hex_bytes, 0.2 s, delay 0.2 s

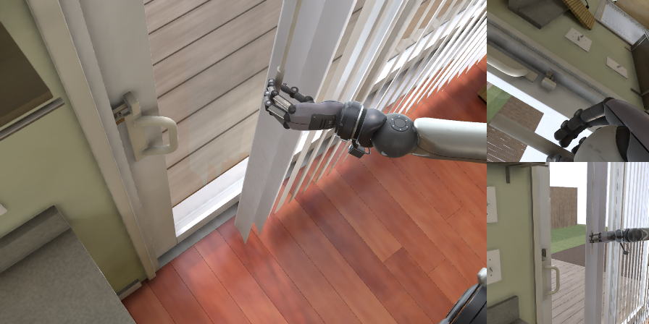R 118 791 460, -52 26 81, -85 -20 -48, 14, tips 12 24 103, 18 51 105, 8 50 105, -11 52 103. Camera 1985, 7 92 39, 100 -8 0

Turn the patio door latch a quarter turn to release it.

88387B7697D4828A589FB7F68487FF7F57EA8017F77EC80A7FD7E7804
